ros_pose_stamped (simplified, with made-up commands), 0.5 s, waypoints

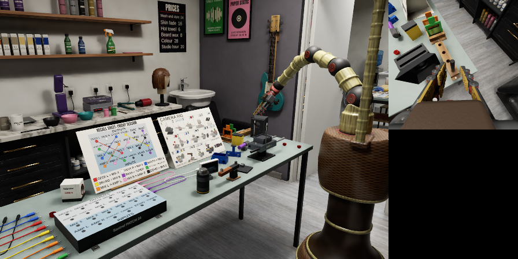R 751 -210 149, 33 56 -76, 86 -51 0, 37. Base. Camera -264 1743 629, 62 -74 -27, -77 -64 -1
pose: {position: {x: 0.7510, y: -0.2096, z: 0.1488}, orientation: {x: -0.814, y: -0.467, z: -0.302, w: 0.170}}
gripper: {position: 0.0374}
base: {forward: 0.0000, left: 0.0000, turn_left: 0.000}

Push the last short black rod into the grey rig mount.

pose: {position: {x: 0.7686, y: -0.1761, z: 0.1018}, orientation: {x: -0.815, y: -0.466, z: -0.297, w: 0.172}}
gripper: {position: 0.0380}
